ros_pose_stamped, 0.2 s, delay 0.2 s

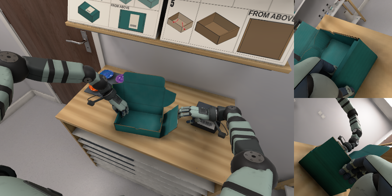R 564 -163 72, -10 58 -81, -13 80 59, 52, tips 3 6 103, 17 70 105, 3 70 105, -10 70 102. L 507 140 29, 0 4 -100, 3 100 4, 3, tips 12 -33 104, 17 -49 105, 1 -47 104, -11 -44 102. Base. Camera 153 -125 645, 62 22 -75, 36 -93 2
right_pose: {position: {x: 0.5640, y: -0.1632, z: 0.0716}, orientation: {x: 0.077, y: -0.948, z: -0.306, w: 0.028}}
right_gripper: {position: 0.0517}
right_thumb: {thumb_x: 0.0032, thumb_y: 0.0055, thumb_z: 0.1028}
right_index: {index_x: 0.0174, index_y: 0.0697, index_z: 0.1054}
right_middle: {middle_x: 0.0031, middle_y: 0.0698, middle_z: 0.1053}
right_ring: {ring_x: -0.0105, ring_y: 0.0701, ring_z: 0.1021}
left_pose: {position: {x: 0.5066, y: 0.1396, z: 0.0290}, orientation: {x: -0.014, y: -1.000, z: -0.020, w: 0.002}}
left_gripper: {position: 0.0026}
left_thumb: {thumb_x: 0.0125, thumb_y: -0.0326, thumb_z: 0.1039}
left_index: {index_x: 0.0166, index_y: -0.0490, index_z: 0.1047}
left_middle: {middle_x: 0.0011, middle_y: -0.0465, middle_z: 0.1043}
left_ring: {ring_x: -0.0107, ring_y: -0.0442, ring_z: 0.1020}
base: {forward: 0.0000, left: 0.0000, turn_left: 0.000}

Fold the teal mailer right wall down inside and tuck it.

right_pose: {position: {x: 0.5480, y: -0.1019, z: 0.0808}, orientation: {x: 0.078, y: -0.912, z: -0.401, w: 0.035}}
right_gripper: {position: 0.0484}
right_thumb: {thumb_x: 0.0124, thumb_y: 0.0091, thumb_z: 0.1050}
right_index: {index_x: 0.0174, index_y: 0.0695, index_z: 0.1053}
right_middle: {middle_x: 0.0041, middle_y: 0.0699, middle_z: 0.1053}
right_ring: {ring_x: -0.0105, ring_y: 0.0700, ring_z: 0.1021}
left_pose: {position: {x: 0.5018, y: 0.1396, z: 0.0311}, orientation: {x: -0.015, y: -1.000, z: -0.021, w: 0.000}}
left_gripper: {position: 0.0000}
left_thumb: {thumb_x: 0.0119, thumb_y: -0.0686, thumb_z: 0.0809}
left_index: {index_x: 0.0165, index_y: -0.0261, index_z: 0.0927}
left_middle: {middle_x: 0.0044, middle_y: -0.0355, middle_z: 0.0987}
left_ring: {ring_x: -0.0098, ring_y: -0.0383, ring_z: 0.0991}
base: {forward: -0.0003, left: 0.0001, turn_left: -0.001}
